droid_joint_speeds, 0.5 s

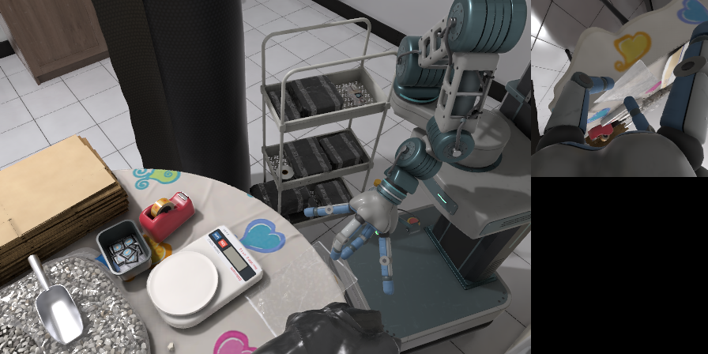R joints 62 -132 35 140 36 -23 56, 432 128 26, 66 25 -71, 66 25 71, 31, tips 0 -25 158, 124 0 138, 0 24 157, -124 0 138. Torso joints 515. Camera 726 522 824, -19 -62 -76, -96 29 -1

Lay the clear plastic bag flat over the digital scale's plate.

[-0.08, 0.19, 0.16, -0.13, -0.04, -0.08, -0.08, 0.87, 0.000, 0.013, 0.000, 0.000, 0.000, 0.000, 0.000, -0.008, 0.002, 0.000, 0.000, 0.000, 0.000]
